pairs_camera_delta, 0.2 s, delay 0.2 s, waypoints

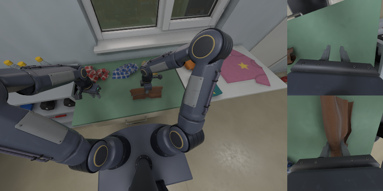R 22 -42 741, 0 50 86, 18 85 -49, 32. L -316 5 641, 0 50 87, -98 -15 9, 30. Base. Head -10 60. Camera 1432, 0 -50 -87

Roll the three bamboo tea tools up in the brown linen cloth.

R: position x=+36 y=-12 z=+0 rotation rx=+0.2 ry=+0.1 rz=+0.2 grip=-3 | L: position x=-1 y=+0 z=+1 | base forward=+0 left=+0 turn_left=+0.0
